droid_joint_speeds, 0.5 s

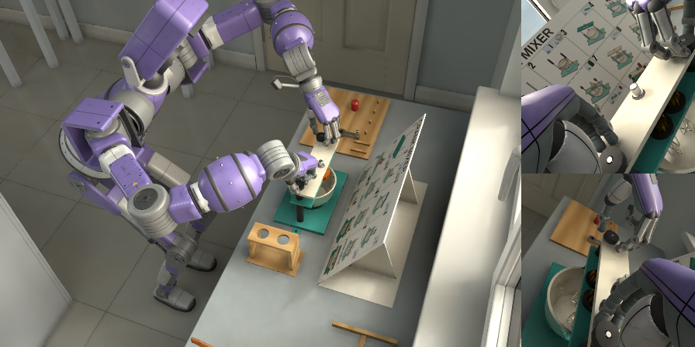R joints 131 42 -84 87 113 -68 -31, 570 -91 166, -1 0 -100, 27 96 0, 20, tips 6 28 123, 25 60 125, 6 65 125, -10 41 62. L joints 145 45 -100 106 83 -58 36, 571 92 167, 1 0 -100, -87 50 -1, 36, tips 15 -21 124, 24 -72 125, 6 -72 125, -10 -41 66. Torso joints 291. Base. Camera 930 -969 1287, -31 59 -75, 92 38 -8

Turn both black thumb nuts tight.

[0.33, 0.00, -0.38, 0.65, -1.25, -0.08, 2.73, 1.00, 0.009, 0.011, -0.006, -0.001, -0.002, 0.000, -0.001, -0.006, -0.003, 0.000, 0.002, -0.003, -0.02, -0.01, -0.01, 0.00, -0.01, 0.01, 0.00, 0.63, 0.000, 0.000, 0.000, 0.000, 0.000, 0.000, 0.000, 0.000, 0.000, 0.000, 0.000, 0.000, 0.006, 0.000, 0.000, 0.000]
